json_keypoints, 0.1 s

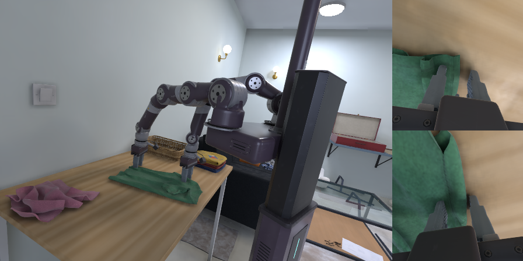R 339 80 16, 1 1 -100, 32 -95 0, 37. L 587 244 16, 9 1 -100, 58 -81 4, 35. Base. Camera -366 685 463, 74 -65 -19, -63 -76 14
{"right": {"points": [338.9, 79.6, 136.4, 330.3, 107.1, 16.5, 348.6, 53.3, 16.3]}, "left": {"points": [576.6, 243.1, 135.8, 603.2, 222.0, 17.5, 571.4, 266.5, 15.1]}, "base": [0.0, 0.0, 0.000]}

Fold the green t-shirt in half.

{"right": {"points": [338.5, 79.1, 134.6, 329.9, 106.3, 14.6, 348.2, 52.4, 14.6]}, "left": {"points": [576.0, 243.8, 133.6, 602.7, 222.6, 15.3, 570.9, 267.1, 12.8]}}
